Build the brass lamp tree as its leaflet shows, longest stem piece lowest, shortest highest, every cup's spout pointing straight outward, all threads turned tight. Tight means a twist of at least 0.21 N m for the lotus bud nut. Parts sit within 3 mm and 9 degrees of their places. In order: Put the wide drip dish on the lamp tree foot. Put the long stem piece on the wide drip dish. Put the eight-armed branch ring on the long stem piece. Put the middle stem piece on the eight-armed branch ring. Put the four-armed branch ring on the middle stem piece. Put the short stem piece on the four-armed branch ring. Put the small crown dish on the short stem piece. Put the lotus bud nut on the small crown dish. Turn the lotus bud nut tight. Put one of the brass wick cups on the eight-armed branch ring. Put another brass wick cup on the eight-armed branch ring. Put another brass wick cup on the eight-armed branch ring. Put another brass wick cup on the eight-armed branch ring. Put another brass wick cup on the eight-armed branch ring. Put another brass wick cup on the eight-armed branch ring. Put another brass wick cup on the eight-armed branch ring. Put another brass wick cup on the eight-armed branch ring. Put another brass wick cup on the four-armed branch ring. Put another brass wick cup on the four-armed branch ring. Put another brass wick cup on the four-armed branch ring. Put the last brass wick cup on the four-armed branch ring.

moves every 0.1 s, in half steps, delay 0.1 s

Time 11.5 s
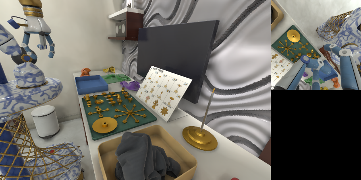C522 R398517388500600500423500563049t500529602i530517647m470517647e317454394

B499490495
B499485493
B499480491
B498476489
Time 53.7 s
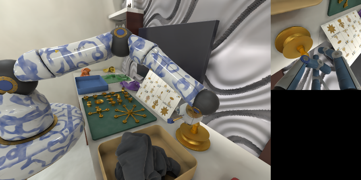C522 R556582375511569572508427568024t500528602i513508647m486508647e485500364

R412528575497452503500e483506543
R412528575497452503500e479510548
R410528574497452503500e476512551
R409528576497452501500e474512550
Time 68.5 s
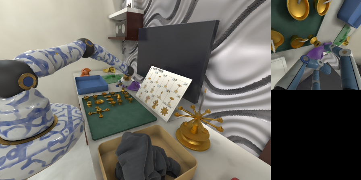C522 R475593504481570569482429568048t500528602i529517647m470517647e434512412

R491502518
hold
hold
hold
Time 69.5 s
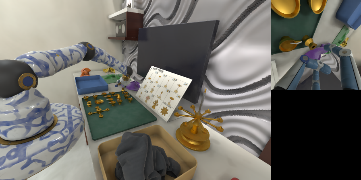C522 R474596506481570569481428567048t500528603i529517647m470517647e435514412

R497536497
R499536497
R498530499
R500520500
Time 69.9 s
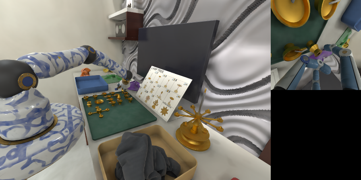C522 R473603506481570569481428567048t500528602i529517647m470517647e436519412

R500512500
hold
hold
hold
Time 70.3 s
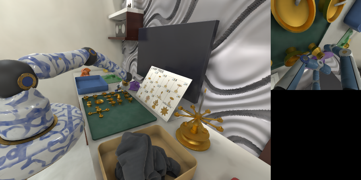C522 R473605506481570569481428567048t500528603i529517647m470517647e437520412

hold
Ri489493501m511494501
hold
Ri488493500m511493500
Rm508495499
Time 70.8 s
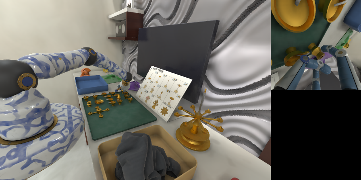C522 R473605506481570569481428567033t500528602i519511648m480512648e437520412

Ri496498499
Ri495497498m505498499
Ri493496497m507497498
Ri491495496m509497497
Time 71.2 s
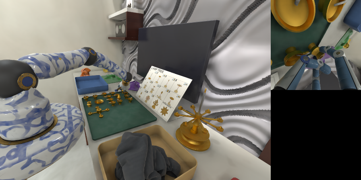C522 R473604506481570569481428567029t500528603i517509647m483509647e436520412

Ri490495495m510496496
Ri488496494m511496495
Ri487497494m512496494
hold
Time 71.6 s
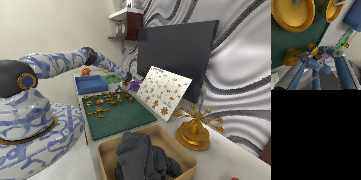C522 R473604506481570569481428567027t500528603i516507646m484508647e436520412

R501498498
R501482498
R503462497
R516440485500504500500e490456499
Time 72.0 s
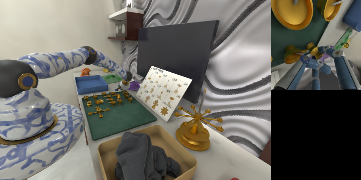C522 R474601505481570569481428567026t500528602i516506646m483507647e436517412

R530426468500506500500e489442494
R545426446502510501500
R558434427500512500500
R564440417499514502500
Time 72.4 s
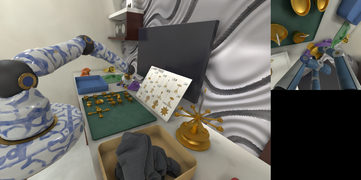C522 R484586494486569571486428568026t500528603i516506646m483507647e435502409

R565446413499514502500e511442474
R566450409500514500500e513452475
R566452409498514499500e518454473
R566454409497514501500e522458469
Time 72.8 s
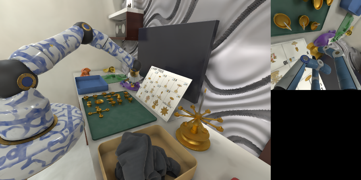C522 R498575475494569572493428569026t500528602i516506646m483507647e438490403

R568454410500514500500e523464470
R569454408500514500500e526468469
R566454409497514501500e528470470
R566456409498514499500e528474470
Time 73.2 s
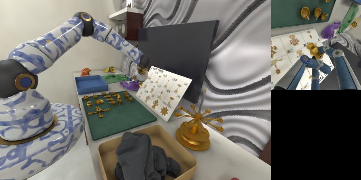C522 R514565455501569572501428569026t500528603i516506646m483507647e443483396

R566456409500514500500e529478468
R566454409500514500500e531480467
R566454411500514500500e531482467
R566456411500514500500e534486465
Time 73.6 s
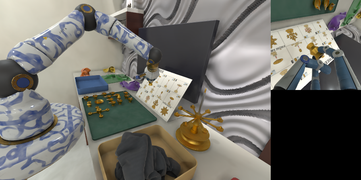C522 R529555436509569572508428569026t500528602i516506646m483507647e450478389

R566456409500514500500e536490466
R566456411500514500500e536494466
R566456411500514500500e537496462
R566456409500514500500e539500461
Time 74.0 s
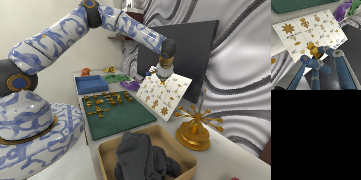C522 R544546416517569570516428567026t500528603i515506646m483507647e458476381

R566456409500514500500e539502461
R565456413500514500500e540504459
R566456411500514500500e542508453
R566458409501514498500e545512452
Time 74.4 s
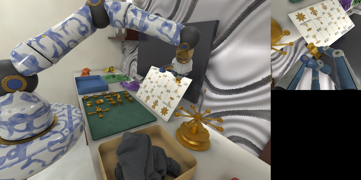C522 R559536396523570568523428566026t500528603i515506646m483507647e467477372

R566462411501514498500
R561468418500514500500
R555472424500514500500
R541482445501510498500
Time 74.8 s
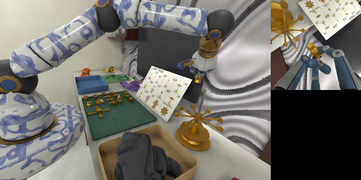C522 R574528376530570564531429563026t500528602i515506646m483507647e477481360

R525490464501506498500
R512496483
hold
hold
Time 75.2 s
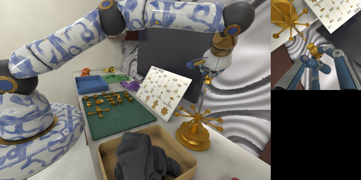C522 R577528373532570564531429563026t500528603i515506646m483507647e479483356

hold
hold
hold
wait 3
R498504499
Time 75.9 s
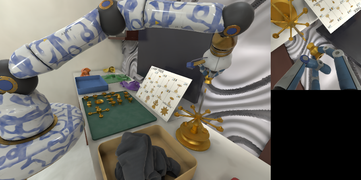C522 R577528373532570564531429563026t500528603i515506646m483507647e479483356

R499510497503500499500
R497518497504500499500e502508505
R498526495504500501500
R497528497502500501500
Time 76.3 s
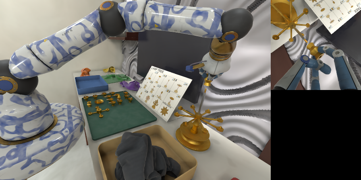C522 R577532372532569565531427561026t500528602i515506646m483507647e480484357

R499528497502500501500
R498528499
R498528499
R498530499
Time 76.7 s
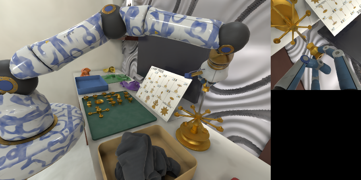C522 R576538372532568566532427560026t500528603i515506646m483507647e481486357

R498532499
R500544500
R500558500e509524512
R498570499e512532513
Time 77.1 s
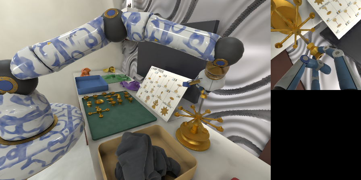C522 R576548372532568566532427560026t500528602i515506646m483507647e482490359

R497574501
R498568499
R498558499
R498542499
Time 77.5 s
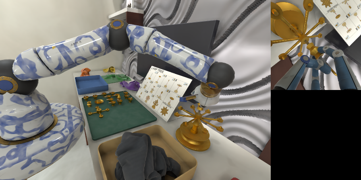C522 R576564372532568566531427560026t500528603i515505645m483507647e485496359

R498526499
R498514499i500506502m504503500
R498508499i500509503m505504500
Ri500511503m508505499
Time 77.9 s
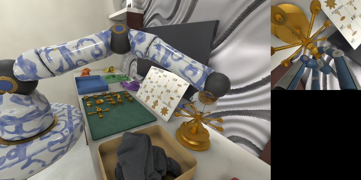C522 R576568372532568566532427560028t500528603i516510647m482509648e486498359

Ri498508501m510504497
Ri497502500m512503496
R499498502i495495497m513501494
Ri509505500m490506500
Ri511508500m489506500
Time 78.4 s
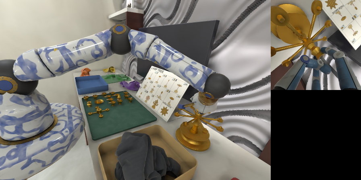C522 R576568372532568566532427560030t500528602i517514649m484510647e486498359

Ri511510500m489506499
Ri508504500m488506500
Ri503498499m494502500
R500500500i501496499m498500500
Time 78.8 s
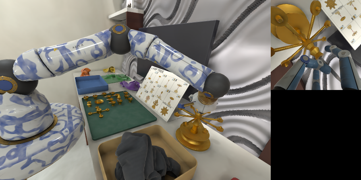C522 R576568372532568566532427560050t500528603i528522649m470518647e486498359

Ri500496499
Ri500498499m502499500
hold
Ri501499499
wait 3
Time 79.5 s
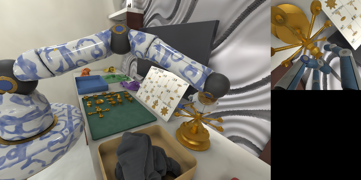C522 R576568372532568566532427560048t500528603i529517647m471517647e486498359

R492494482
R482488466
R472484454500498500500e494482494
R461484454500494500500e494480494
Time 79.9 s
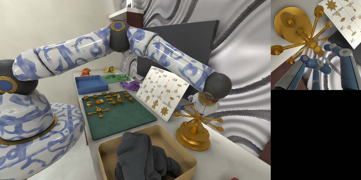C522 R573566366532568566531427560048t500528602i529517647m471517647e485495358

R442494473499486502500e490478499
R425506496499476502500e487480508
R411518523497466501500e484484520
R400524541497460501500e482486527
